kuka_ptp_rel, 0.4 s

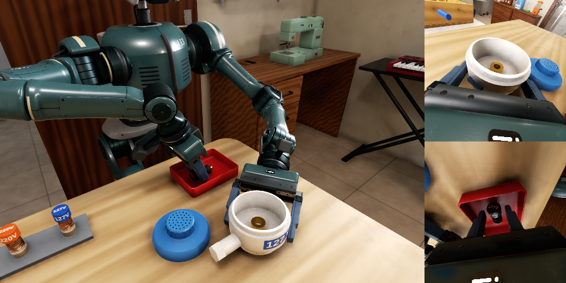R joints 106 51 -109 119 -76 61 -22, 399 -123 27, 3 35 -94, -100 9 0, 42. L joints 60 8 -65 69 -100 27 -27, 606 -147 25, 42 -85 -31, -90 -44 0, 106. Torso joints 244. Base. Camera 793 -423 401, -64 57 -51, 68 73 -3

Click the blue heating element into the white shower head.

R: PTP_REL {A1 1.48, A2 -0.02, A3 1.99, A4 -0.57, A5 2.63, A6 2.90, A7 -4.19}
L: GRIP(95.7)
